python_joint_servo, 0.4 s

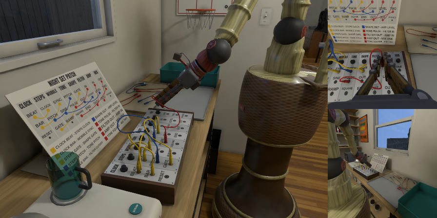R joints -35 -1 69 73 -79 36 -61, 639 233 991, 67 -23 -70, -30 -95 2, 8. Torso joints 287. Base. Camera 687 1012 1318, -7 -90 -42, -100 8 0
arm.servo_j([-0.612, -0.013, 1.210, 1.269, -1.386, 0.624, -1.061])
arm.gripper.move(0.008)
torso.move(0.287)
base.move(0.000, 0.000, 0.000)

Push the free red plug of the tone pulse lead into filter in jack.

arm.servo_j([-0.787, 0.161, 1.535, 0.944, -1.899, 1.184, -0.496])
arm.gripper.move(0.000)
